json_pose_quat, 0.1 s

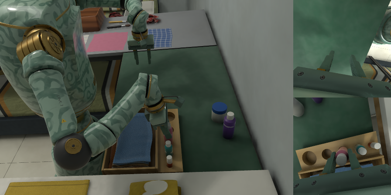R 417 -313 856, 26 -4 -96, -15 -99 -1, 32. L 376 90 908, 0 1 -100, -99 17 0, 45. Base. Camera 343 -954 1537, 2 78 -63, 99 -11 -10
{"right": {"position": [0.417, -0.313, 0.856], "rotation": [0.008, 0.988, -0.077, 0.133], "gripper": 0.032}, "left": {"position": [0.376, 0.090, 0.908], "rotation": [0.001, -0.646, 0.764, 0.003], "gripper": 0.045}, "base": [0.000, 0.000, 0.000]}

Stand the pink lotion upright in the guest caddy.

{"right": {"position": [0.417, -0.313, 0.853], "gripper": 0.029}}
